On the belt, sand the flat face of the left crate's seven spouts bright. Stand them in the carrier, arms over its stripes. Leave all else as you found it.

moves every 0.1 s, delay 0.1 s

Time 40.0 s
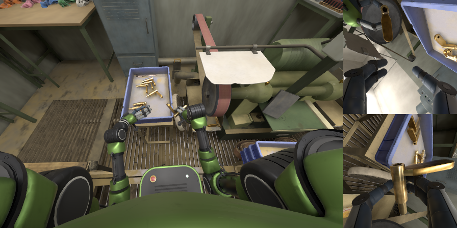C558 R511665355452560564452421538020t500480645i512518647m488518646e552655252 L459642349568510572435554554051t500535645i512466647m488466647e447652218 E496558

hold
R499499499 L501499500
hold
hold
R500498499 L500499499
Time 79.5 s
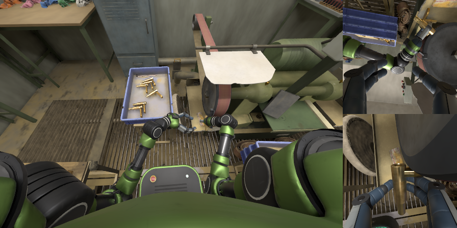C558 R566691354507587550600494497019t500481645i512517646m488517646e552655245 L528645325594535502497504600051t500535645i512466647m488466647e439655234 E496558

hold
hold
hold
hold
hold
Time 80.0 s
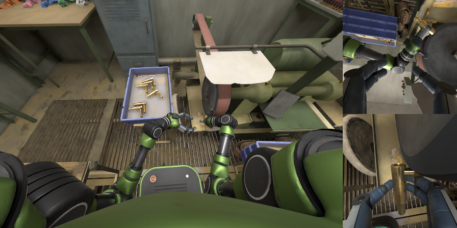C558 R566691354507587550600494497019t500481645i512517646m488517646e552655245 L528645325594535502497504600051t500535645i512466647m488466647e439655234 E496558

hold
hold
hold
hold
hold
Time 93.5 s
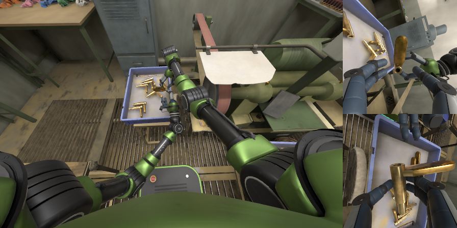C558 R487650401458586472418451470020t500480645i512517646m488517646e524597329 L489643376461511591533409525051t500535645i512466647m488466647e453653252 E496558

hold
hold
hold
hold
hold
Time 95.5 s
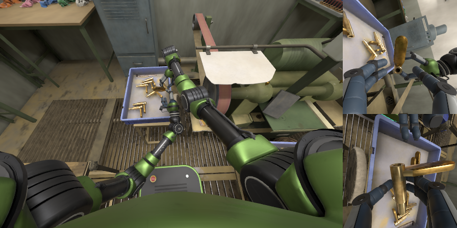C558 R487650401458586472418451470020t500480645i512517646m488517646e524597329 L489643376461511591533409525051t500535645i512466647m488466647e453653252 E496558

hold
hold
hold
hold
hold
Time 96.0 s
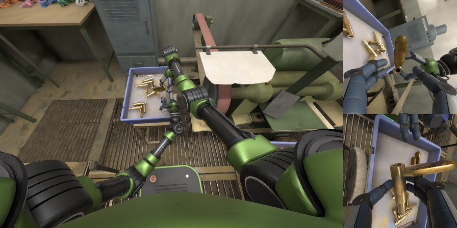C558 R487650401458586472418451470020t500480645i512517646m488517646e524597329 L489643376461511591533409525051t500535645i512466647m488466647e453653252 E496558

hold
hold
hold
hold
hold
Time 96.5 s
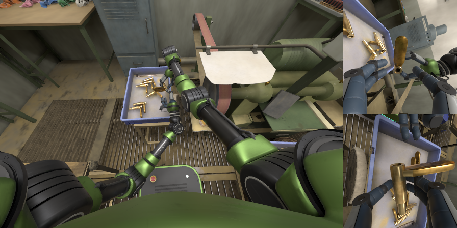C558 R487650401458586472418451470020t500480645i512517646m488517646e524597329 L489643376461511591533409525051t500535645i512466647m488466647e453653252 E496558

hold
hold
hold
hold
hold
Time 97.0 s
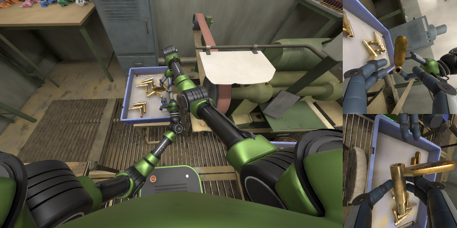C558 R487650401458586472418451470020t500480645i512517646m488517646e524597329 L489643376461511591533409525051t500535645i512466647m488466647e453653252 E496558

hold
hold
hold
hold
Rt500515494i500490497
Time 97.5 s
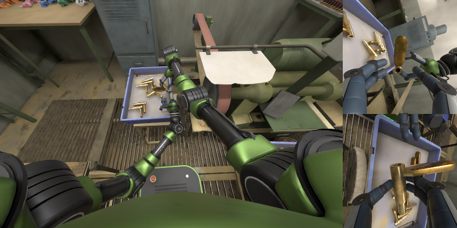C558 R487650401458586472418451470020t500480645i512517646m488517646e524597329 L489643376461511591533409525051t500535645i512466647m488466647e453653252 E496558

hold
hold
hold
hold
hold
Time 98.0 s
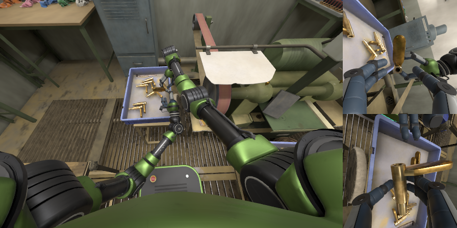C558 R487650401458587472418451470020t500481645i512518647m488518647e524597329 L489643376461511591533409525051t500535645i512466647m488466647e453653252 E496558

R495502496502503502500i500487495m500489496 L496504495500501497500
R489508494504507505500 L491509489500502495500
R482514490506513508500 L485515482499504492500
R479517488507518510500 L480518477499505490500
R479517484507521511500 L478519473498505489500
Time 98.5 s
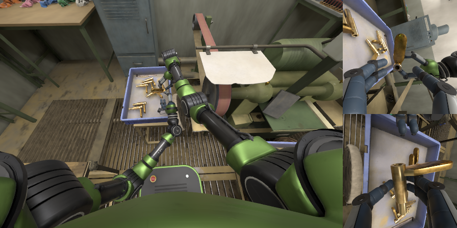C558 R484653399452585479418448475020t500481645i512518647m488518647e525603326 L487646373464514592528407525051t500535645i512466647m488466647e450654249 E496558

R481516481507522512500 L476519471498505488500
R485513479506522513500 L476518469497506488500
R489511477505522513500 L476516468497506488500
R494508475503523513500 L476514467497506488500
R497506474502523513500 L476512466497505487500
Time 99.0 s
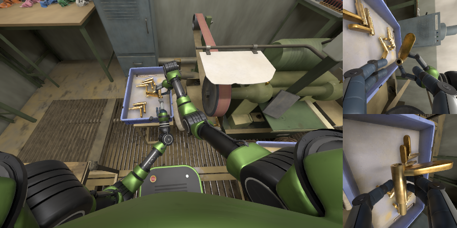C558 R477659393437578503422437493020t500481645i512518647m488518647e528623313 L478654362474522594515405527051t500535645i512466647m488466647e440655236 E496558

R501504473501523513500 L476509465497505487500
R503502472500523514500 L477507464497505487500
R506501472499523514500 L478504464496505488500
R509499471498523513500 L478502464496505488500
R512498472497522513500 L478498464495505488500
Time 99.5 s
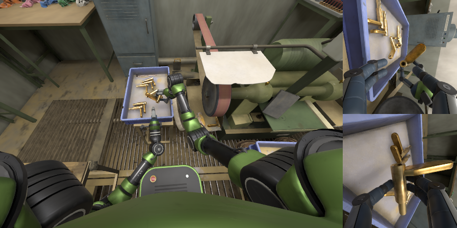C558 R477661384429566525436425515020t500481645i512518647m488518647e534638298 L469658349485530594501405530051t500535645i512466647m488466647e430652221 E496558

R514498472496522513500 L479496464494505487500
R516498472495522513500 L482492465493505488500
R518498472494522513500 L485490468493504488500
R519497473493522512500 L489488473492504489500
R520497473492522512500 L494487479491504489500
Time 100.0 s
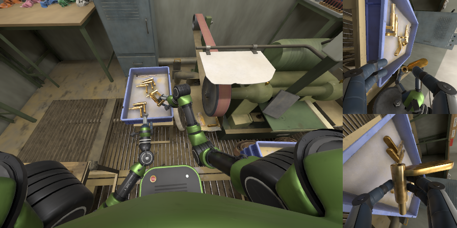C558 R482660374429556543456418536020t500481645i512518647m488518646e540647283 L462656336497539592488409539051t500535645i512466647m488466647e422646205 E496558

R521498474492522511500 L500488486490504490500
R522498474491522511500 L506489493490505490500
R522499475490522511500 L512492500491505490500
R522499475490522511500 L516494505491505490500
R523500476489522511500 L519497509492505490500
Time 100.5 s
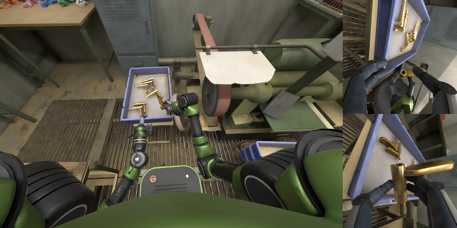C558 R491660365437552557482418555020t500481645i512518647m488518646e546652270 L463653332509551586478417551051t500535645i512466647m488466647e420642199 E496558

R523501477489521510500 L522499511492506489500
R523502478488521510500 L524501511492506489500
R523503478488521510500 L525501510492506489500
R522503478488521510500t500514495m500488495 L525502509492506489500
R523504478487521510500 L525503508492506488500
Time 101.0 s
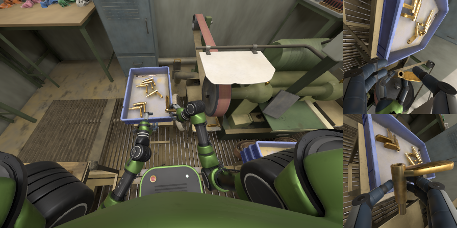C558 R499661357447554566511428568020t500481645i512518647m488518646e550654258 L472653336522557579471427561051t500535645i512466647m488466647e424646205 E496558

R522505479487521509500 L526503507492506488500
R522506480487521509500 L526503506492506488500
R521506480487521509500 L526503505492507489500
R520507481486520509500 L526503504492507489500
R520508481486520509500 L526502503492507489500
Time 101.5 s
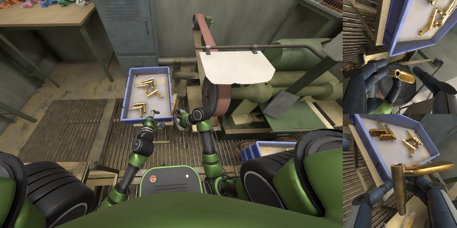C558 R508664349459560569539443573020t500481645i512518647m488518646e553655247 L482654339537561570466439571051t500535645i512466647m488466647e428649211 E496558

R520509482486520508500 L527502502492507489500
R519510482486520508500 L527501501492507489500
R519510483486521508500 L527501499491507489500
R518511483486521508500 L526500498491507489500
R518512484487521508500 L526500497492508489500
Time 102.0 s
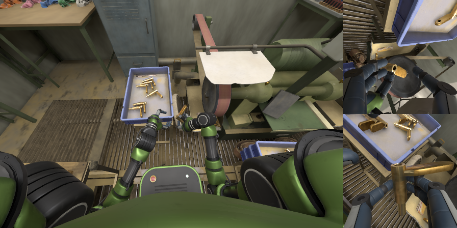C558 R516668342470569566563463568020t500481645i512518647m488518646e554654239 L492655340552561559465452580051t500535645i512466647m488466647e431651217 E496558

R518512485487521508500 L526499496492508489500
R518513486488521508500 L526498496492508490500
R518514488488522508500 L525497495492508490500
R519516490488522507500 L525497494492508490500
R520517492489523507500 L525496493492508490500
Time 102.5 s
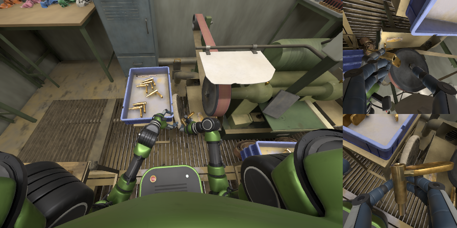C558 R523674337480578560584482552020t500481645i512518647m488518646e554653232 L503655338566559547468466588051t500535645i512466647m488466647e434653222 E496558

R521519494490523506500 L525496492492508490500
R524521497491524506500 L524494491492509490500
R526523500493524505500 L524494490492509490500
R532527504495525504500 L523493490492509490500
R539529508497525502500 L523493490492509490500
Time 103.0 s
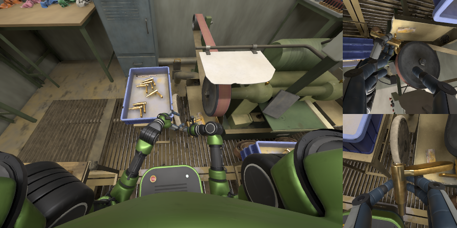C558 R532682336491584553597495525020t500481645i512518647m488518646e553652227 L512653335578554533474480594051t500535645i512466647m488466647e436654226 E496558

R549528512499522499500 L522492489492509490500
R557523514500518498500 L521491488492509490500
R560514512501512497500 L521490487492509490500
R559505510 L520489487492510490500
R551500507 L519489486493510490500
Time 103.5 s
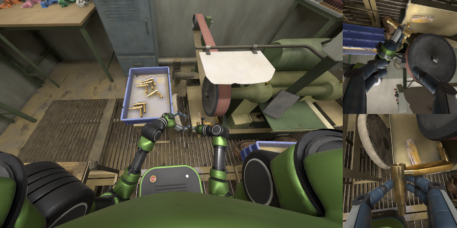C558 R551692341504585553600495500020t500481645i512518647m488518646e549652227 L521650330587545518484493598051t500535645i512466647m488466647e438654230 E496558

R542497505 L518489486493510491500
R532497503 L516489487494509492500
R523496502 L513490489495507493500
R514497500 L508493492496505495500
R508497500
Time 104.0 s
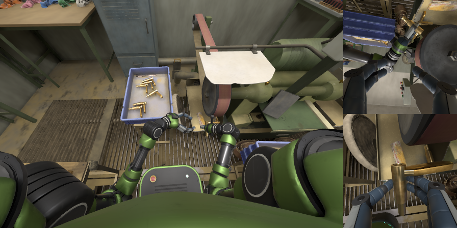C558 R566692343505585553600494499020t500481645i512518647m488518646e547654234 L528646325593536504495503600051t500535645i512466647m488466647e439654233 E496558

L501498498499501499500
hold
hold
hold
Rt500513496i500486495m500489496
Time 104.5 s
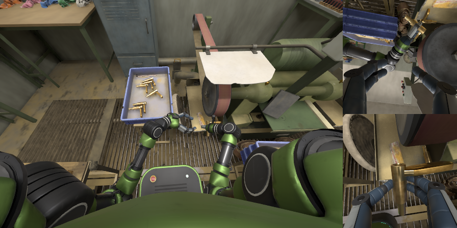C558 R567692343506585553600494499020t500481645i512518647m488518646e547654235 L528646325594535502497504600051t500535645i512466647m488466647e439655234 E496558

hold
R499498500
hold
hold
hold
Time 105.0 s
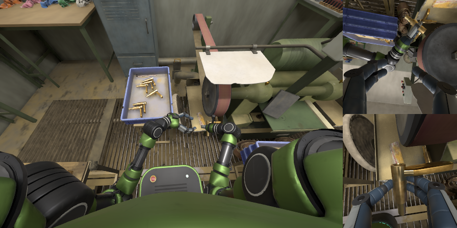C558 R567692343506585553600494499020t500480645i512518647m488518646e547654235 L528646325594535502497504600051t500535645i512466647m488466647e440655234 E496558

hold
Rt500522491i500480491m500482493
Rt500530485i500474487m500476489
Ri500473487m500475489
Ri500473487
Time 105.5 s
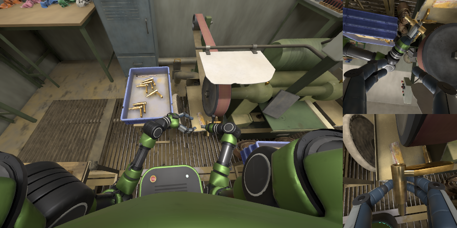C558 R567692343506585553600494499019t500482644i512518646m488518646e547654235 L528646325594535502497504600051t500535645i512466647m488466647e439655234 E496558

Rm500475488
hold
hold
hold
hold
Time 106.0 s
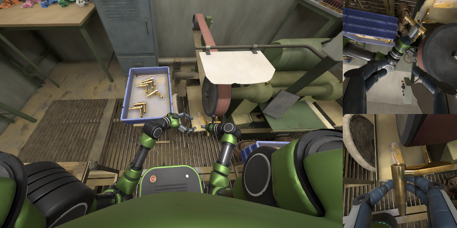C558 R567692343506585553600494499019t500482644i512518646m488517646e547654235 L528646325594535502497504600051t500535645i512466647m488466647e439655234 E496558

hold
hold
hold
hold
hold
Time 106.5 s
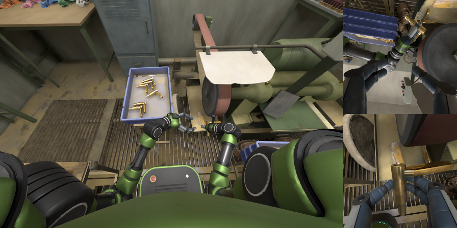C558 R567692343506585553600494499019t500482644i512518646m488517646e547654235 L528646325594535502497504600051t500535645i512466647m488466647e439655234 E496558

hold
hold
hold
hold
hold
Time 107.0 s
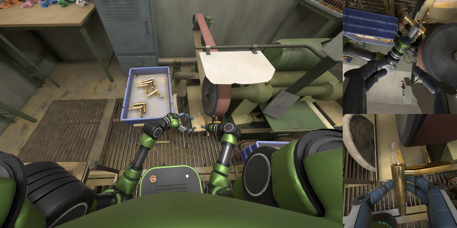C558 R567692343506585553600494499019t500482644i512518646m488517646e547654235 L528646325594535502497504600051t500535645i512466647m488466647e439655234 E496558

R498496507500502497500
R497494515500503495500
R497491519500503495500
R498490519
R499489515
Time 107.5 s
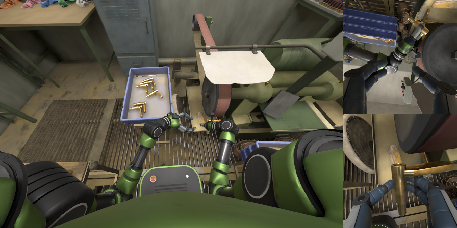C558 R567691347510585552599490496019t500482644i512518646m488517646e549654237 L528646325594535502497504600051t500535645i512466647m488466647e439655234 E496558

R499491512
R499492509
R499494506
R499494503
R500493501
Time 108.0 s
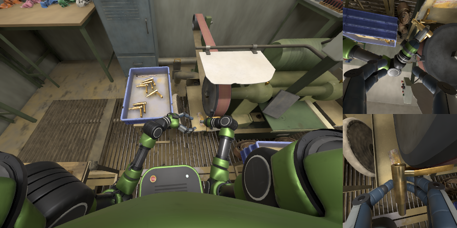C558 R566688351511585552599490496019t500482644i512518646m488517646e551655241 L528646325594535502497504600051t500535645i512466647m488466647e439655234 E496558

Ri500472486
R500495500
Rt500520490i500478489m500483493
Rt500514493i500488496
Rt500515492m500488496
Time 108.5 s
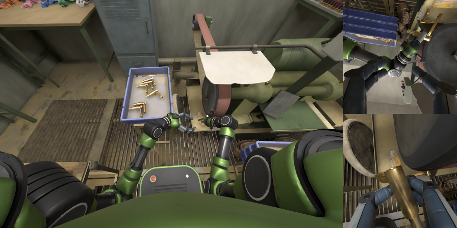C558 R566687352511584552599490496000t500498638i512502640m488503640e551655242 L528646325594535502497504600051t500535645i512466647m488466647e440655234 E496558

Rt500516491i500487495m500488495
Rt500517490i500486493m500486494
Rm500485493
Rt500518489i500485492
Rm500485492
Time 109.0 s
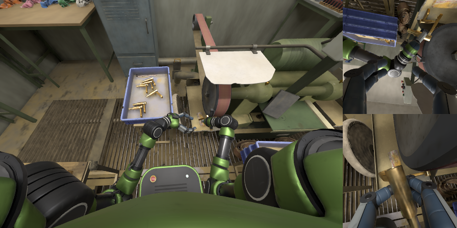C558 R566687352511584552599489496000t500498639i512501642m488502642e551655242 L528646325594535502497504600051t500535645i512466647m488466647e439655234 E496558

hold
hold
hold
hold
hold
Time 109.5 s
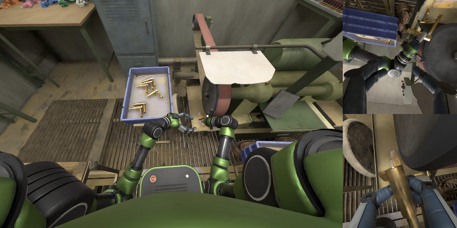C558 R566687352511584552599489496000t500499640i512501642m488502642e551655242 L528646325594535502497504600051t500535645i512466647m488466647e439655234 E496558

Rm500484492
hold
hold
Rt500519488i500485492
hold
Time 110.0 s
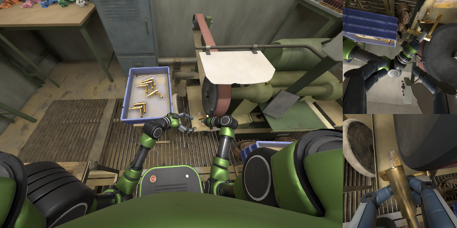C558 R566687352511584552599489496000t500498640i512501642m488502642e551655242 L528646325594535502497504600051t500535645i512466647m488466647e439655234 E496558

Rm500484491
hold
hold
hold
hold
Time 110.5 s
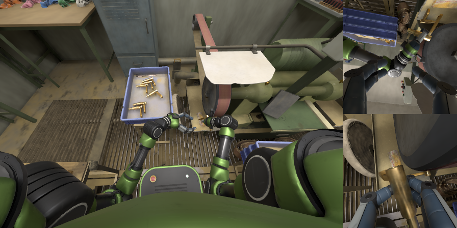C558 R566687352511584552599489496000t500499640i512501643m488502642e551655242 L528646325594535502497504600051t500535645i512466647m488466647e439655234 E496558

hold
hold
hold
hold
Rt500518489
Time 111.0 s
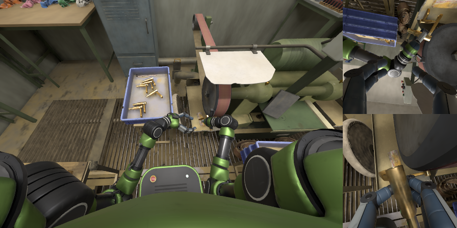C558 R566687352511584552599489496000t500499640i512501643m488502642e551655242 L528646325594535502497504600051t500535645i512466647m488466647e439655234 E496558

hold
Ri500484491m500483490
Rt500519488
hold
hold
